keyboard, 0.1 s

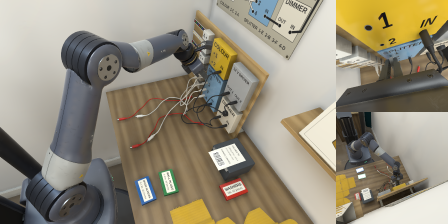R 166 518 658, 58 79 21, 34 0 -94, 11. Base. Camera 719, 2 76 65, 100 -2 0

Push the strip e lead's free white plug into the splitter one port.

> d3 f1 w1 x11
